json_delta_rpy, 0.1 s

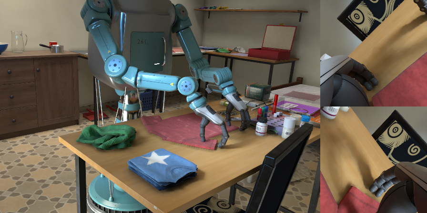R 611 -71 17, 0 0 -100, 94 35 0, 50, tips 15 14 125, 21 79 125, 4 80 125. L 559 147 17, 0 0 -100, -100 -1 0, 49, tips 15 -15 124, 21 -79 125, 4 -79 125. Base. Camera 1250 -905 440, -72 64 -28, 66 75 4

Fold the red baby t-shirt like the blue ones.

{"right": {"position": {"x": 0.1, "y": 0.1, "z": -1.6}}, "left": {"position": {"x": 0.1, "y": 0.1, "z": -1.1}, "grip": 0.52}}
